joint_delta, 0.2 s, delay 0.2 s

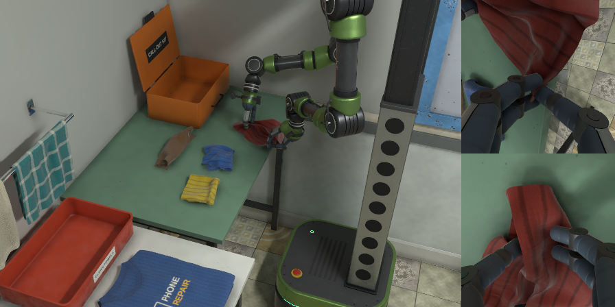R joints -13 3 75 41 -74 87, 458 -67 37, 3 0 -100, 8 -100 1, 27, tips 0 -23 146, 12 21 147, -12 21 146. L joints -51 -18 93 0 -75 51, 323 35 31, 64 0 -77, -77 0 -64, 0, tips 0 3 145, 12 -4 147, -12 -4 147. Torso joints 799. Base. Camera -161 1843 1401, 27 -75 -60, -94 -35 1

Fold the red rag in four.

R499497511498495506513t500494500i500507500m500506500 Lt500479488i500519490m500518491 B500500500
